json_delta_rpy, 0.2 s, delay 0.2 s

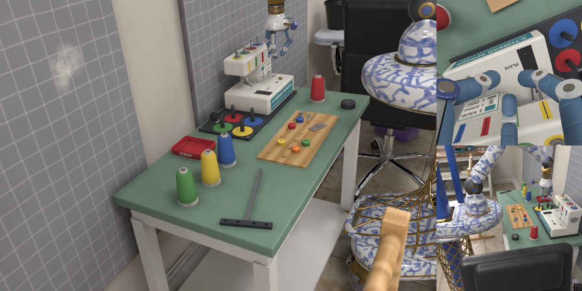R 544 74 982, 1 0 -100, 78 63 1, 23, tips 0 -20 147, 17 10 147, -17 10 147. Base. Camera -97 1457 1470, 49 -71 -50, -85 -52 -10

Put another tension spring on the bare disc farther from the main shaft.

{"arm": {"position": {"x": -30.1, "y": 6.2, "z": -33.7}, "rotation": {"roll": 0.0, "pitch": -0.1, "yaw": -6.1}, "grip": 0.17}}
